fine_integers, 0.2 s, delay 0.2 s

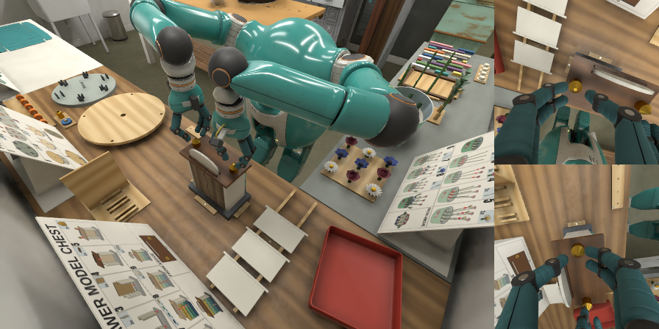R 455 -11 235, 1 1 -100, -100 9 -1, 24, tips 0 -21 145, 12 20 146, -12 21 147. L 450 137 236, 0 0 -100, 30 -95 0, 25, tips 0 21 146, 12 -21 147, -12 -20 147. Base. Camera 728 418 668, -50 -42 -76, -66 75 1
45472,-1059,23519,-21082,23118,35,2447,0,-2114,14535,1152,2007,14633,-1151,2079,14691,45047,13702,23554,-31042,-4738,-9,2457,0,2120,14550,1152,-2069,14681,-1151,-2025,14657,0,0,0

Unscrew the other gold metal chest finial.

45267,-1176,21953,-7822,30333,122,2461,0,-2042,14530,1151,1941,14630,-1152,2090,14686,44875,13803,21954,-29643,10363,-9,2474,0,2130,14547,1152,-2047,14671,-1152,-1962,14650,1,0,0
